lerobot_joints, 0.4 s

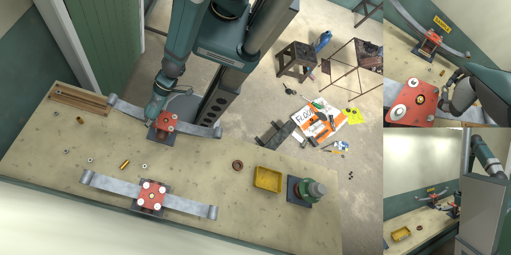R joints -71 43 129 -28 0, 192 440 157, 0 -1 -100, 32 95 0, 8, tips 18 30 107, 18 62 108, 7 45 63. Torso joints 824. Base. Camera 112 741 866, -9 -41 -91, -95 -24 21
{"j1.pos": -71.3, "j2.pos": 42.8, "j3.pos": 128.9, "j4.pos": -28.5, "j5.pos": -0.4, "grip.pos": 9, "thumb_x.pos": 17.5, "thumb_y.pos": 30.1, "thumb_z.pos": 106.9, "index_x.pos": 18.2, "index_y.pos": 62.2, "index_z.pos": 108.2, "middle_x.pos": 6.7, "middle_y.pos": 44.9, "middle_z.pos": 63.1, "t1.pos": 824.4, "forward.pos": 0.0, "left.pos": 0.0, "turn_left.pos": 0.0}

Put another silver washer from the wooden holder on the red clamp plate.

{"j1.pos": -71.8, "j2.pos": 42.9, "j3.pos": 129.0, "j4.pos": -28.7, "j5.pos": 0.1, "grip.pos": 0, "thumb_x.pos": 17.6, "thumb_y.pos": 34.1, "thumb_z.pos": 104.7, "index_x.pos": 19.2, "index_y.pos": 55.9, "index_z.pos": 105.4, "middle_x.pos": 6.7, "middle_y.pos": 45.1, "middle_z.pos": 63.3, "t1.pos": 824.4, "forward.pos": -0.1, "left.pos": 0.0, "turn_left.pos": 0.0}
